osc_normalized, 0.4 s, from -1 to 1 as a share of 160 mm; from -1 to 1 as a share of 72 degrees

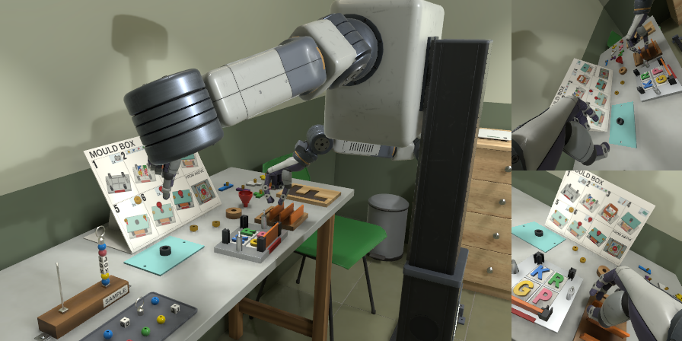R 363 -162 90, 0 25 -97, 100 3 1, 16, tips 15 31 125, 24 62 125, 6 62 125, -10 40 65, -22 39 59. L 444 224 232, 20 -1 -98, -51 85 -11, 27, tips 16 -18 124, 15 -76 126, 6 -43 74, -9 -40 66, -21 -39 60. Base. Camera -198 970 574, 46 -83 -30, -87 -49 1

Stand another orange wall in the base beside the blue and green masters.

[0.120, -0.292, -0.128, 0.009, 0.006, -0.005, 0.67, 0.000, 0.000, 0.000, 0.000, 0.000, 0.000, 0.000, 0.000, 0.000, 0.001, 0.006, 0.000, 0.000, 0.000, 0.000, 0.000, 0.000, 0.000, 0.000, 0.000, 0.000, 0.43, 0.000, 0.000, 0.000, 0.000, 0.000, 0.000, 0.000, 0.000, 0.000, 0.000, 0.000, 0.000, 0.000, 0.000, 0.000, 0.000, 0.000, 0.000]
